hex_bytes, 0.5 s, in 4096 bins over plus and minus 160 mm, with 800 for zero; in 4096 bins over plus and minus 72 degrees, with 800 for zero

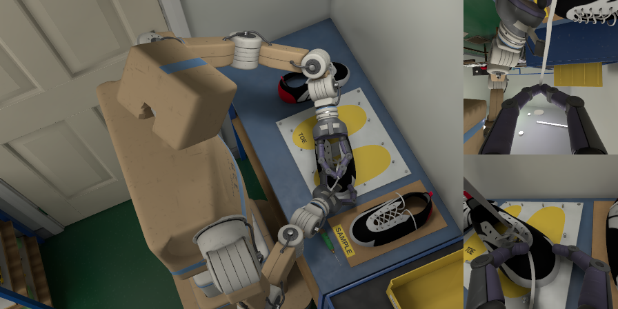R 145 1617 637, 55 45 70, 68 25 -69, 34, tips 0 -26 130, 0 25 131. L 106 1425 581, 10 30 -95, 99 0 10, 0, tips 0 6 146, 0 -4 147. Base. Camera 1660, -11 90 41, 99 12 0

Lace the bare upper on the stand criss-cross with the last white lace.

800800800800800800BA48008008008008008007857EA827800800800FFF800800800800800800800800800
